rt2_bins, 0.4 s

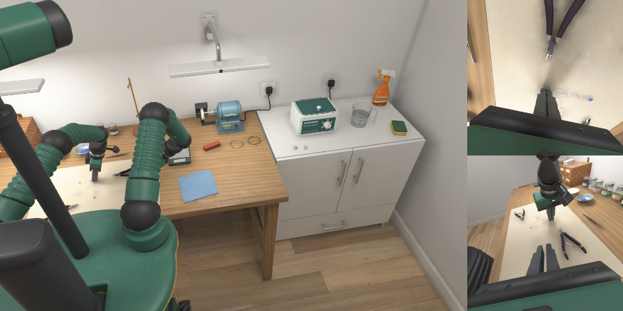R 527 -119 98, 8 82 -57, 100 -9 0, 8. L 592 105 17, -1 34 -94, -100 -5 0, 1. Base. Camera -584 -385 1103, 74 -11 -66, -16 -99 -3

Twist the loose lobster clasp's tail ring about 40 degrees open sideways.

0 128 128 128 128 128 128 234 129 124 128 128 128 128 255 128 128 128
